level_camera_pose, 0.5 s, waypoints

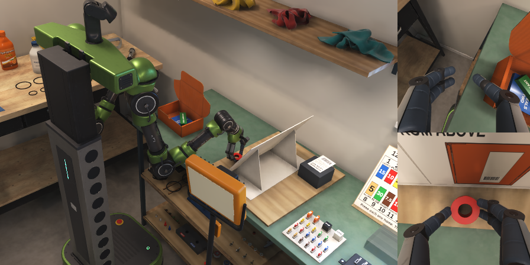R 247 1270 1561, 15 98 -14, -68 0 -74, 45, tips 0 -30 145, 12 32 147, -12 33 147. L -210 1197 2007, 28 81 51, 88 0 -48, 32, tips 0 25 146, 12 -24 147, -12 -24 147. Base. Camera 1315, 3 59 81, 100 -5 0
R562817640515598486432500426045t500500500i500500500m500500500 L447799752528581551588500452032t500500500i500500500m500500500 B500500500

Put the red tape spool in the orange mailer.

R550803650520597488443501418030t500515496i500486497m500485497 Lt500499500
